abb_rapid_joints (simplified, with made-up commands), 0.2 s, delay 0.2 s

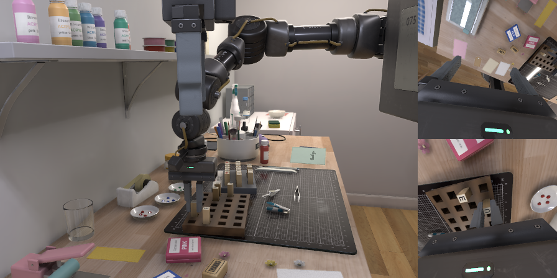R joints 93 4 -126 71 -56 14 -101, 591 -107 765, 0 1 -100, 99 -16 0, 14. L joints 131 28 -128 90 -75 35 144, 559 298 1071, 0 0 -100, 0 -100 0, 110. Torso joints 677. Base. Camera 537 675 1106, 2 -98 -22, -100 -2 -2
T_ROB_R: MoveAbsJ [93.1,4.5,-125.7,71.1,-56.5,14.0,-100.9], v10, fine, tool0;
T_ROB_R: g_MoveTo 14.1;
T_ROB_L: MoveAbsJ [131.1,28.4,-127.7,89.9,-74.9,35.4,144.2], v10, fine, tool0;
T_ROB_L: g_MoveTo 110.0;
Set_torso [676.7];
Set_base [0.0,0.0,0.0];

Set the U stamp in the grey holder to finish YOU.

T_ROB_R: MoveAbsJ [95.2,5.2,-124.8,73.1,-57.8,14.7,-100.2], v80, fine, tool0;
T_ROB_R: g_MoveTo 10.1;
T_ROB_L: MoveAbsJ [131.1,28.4,-127.7,90.0,-74.8,35.3,144.3], v10, fine, tool0;
